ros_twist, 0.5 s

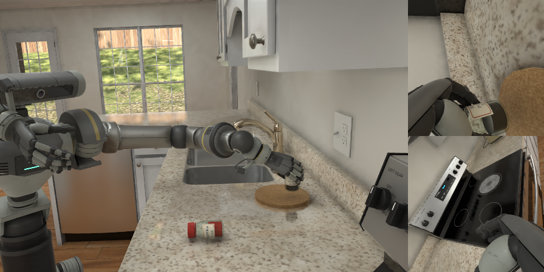R 529 -6 296, 37 90 -23, 80 -43 -42, 81, tips 13 -10 103, 18 89 104, 3 90 105, -11 90 102, -24 88 86. L 687 614 78, 4 75 -66, -100 8 2, 39, tips 13 -13 105, 18 -65 105, 3 -65 105, -10 -62 102, -23 -61 92. Camera 1205 -276 446, -70 68 -21, 71 71 -4

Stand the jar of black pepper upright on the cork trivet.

right_twist: {linear: {x: 0.000, y: 0.000, z: 0.000}, angular: {x: 0.00, y: 0.00, z: 0.00}}
right_gripper: {position: 0.081}
right_thumb: {thumb_x: 0.000, thumb_y: 0.000, thumb_z: 0.000}
right_index: {index_x: 0.000, index_y: 0.000, index_z: 0.000}
right_middle: {middle_x: 0.000, middle_y: 0.000, middle_z: 0.000}
right_ring: {ring_x: 0.000, ring_y: 0.000, ring_z: 0.000}
right_little: {little_x: 0.000, little_y: 0.000, little_z: 0.000}
left_twist: {linear: {x: -0.002, y: 0.002, z: -0.038}, angular: {x: -0.07, y: 0.03, z: -0.02}}
left_gripper: {position: 0.025}
left_thumb: {thumb_x: 0.000, thumb_y: 0.000, thumb_z: 0.000}
left_index: {index_x: 0.000, index_y: 0.000, index_z: 0.000}
left_middle: {middle_x: 0.000, middle_y: 0.000, middle_z: 0.000}
left_ring: {ring_x: 0.000, ring_y: 0.000, ring_z: 0.000}
left_little: {little_x: 0.000, little_y: 0.000, little_z: 0.000}
